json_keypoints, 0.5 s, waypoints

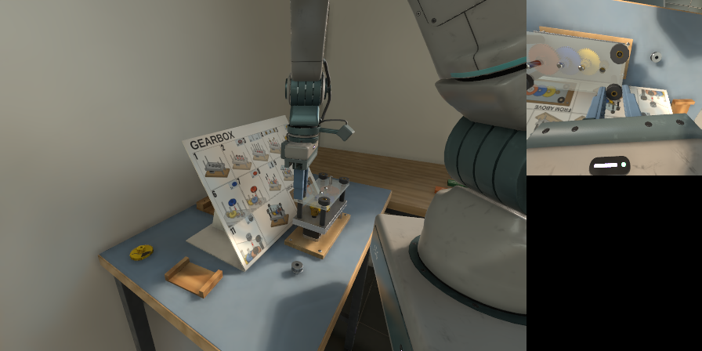R 320 -196 987, 1 0 -100, 14 99 0, 25. Base. Camera 273 321 1231, 24 -90 -37, -97 -25 -1
{"arm": {"points": [319.8, -196.9, 1107.0, 317.4, -218.7, 986.9, 323.5, -174.3, 987.1]}, "base": [0.0, 0.0, 0.000]}

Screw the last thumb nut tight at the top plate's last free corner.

{"arm": {"points": [320.7, -198.4, 1106.6, 330.0, -226.4, 986.5, 312.4, -169.2, 986.7]}, "base": [-0.1, 0.0, 0.001]}
